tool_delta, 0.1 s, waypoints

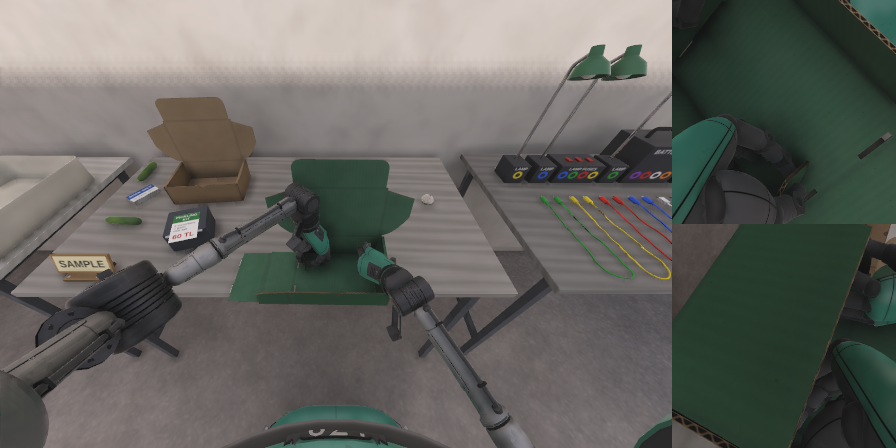R 121 542 380, 40 57 72, -91 14 39, 27, tips 2 12 124, 22 55 123, 2 53 120, -13 80 121, -27 81 109. L -97 552 400, -55 83 11, -83 -56 5, 22, tips 24 -47 121, 23 -67 124, 8 -100 126, -10 -109 120, -29 -103 103. Base. Head 0 43. Camera 1377, 0 72 70, 100 0 0

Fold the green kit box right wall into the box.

R509497513505498503486t511515501i500494497m503489494r501500500l500500500 L505496511492504504485t498474485i497525491m491484497r492507504l500500500 B500500500 E501500
